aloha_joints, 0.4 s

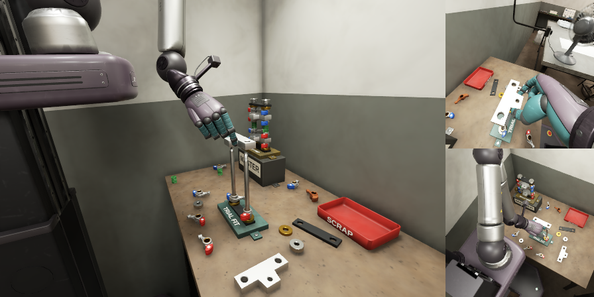R joints -26 51 -9 142 64 -41 60, 351 -59 239, 44 0 -90, -1 -100 0, 18, tips 16 25 124, 16 70 125, 6 45 63, -10 43 56, -22 42 51. Torso joints 902. Base. Camera 165 -512 372, 33 89 -30, 93 -36 -6
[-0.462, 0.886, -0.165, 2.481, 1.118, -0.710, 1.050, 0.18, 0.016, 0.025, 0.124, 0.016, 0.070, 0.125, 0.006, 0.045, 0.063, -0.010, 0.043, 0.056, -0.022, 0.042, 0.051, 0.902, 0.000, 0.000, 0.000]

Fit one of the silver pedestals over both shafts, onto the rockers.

[-0.459, 0.938, -0.148, 2.473, 1.097, -0.735, 1.101, 0.02, 0.019, 0.050, 0.116, 0.019, 0.046, 0.117, 0.006, 0.045, 0.063, -0.011, 0.043, 0.056, -0.021, 0.041, 0.052, 0.902, 0.000, 0.000, 0.000]
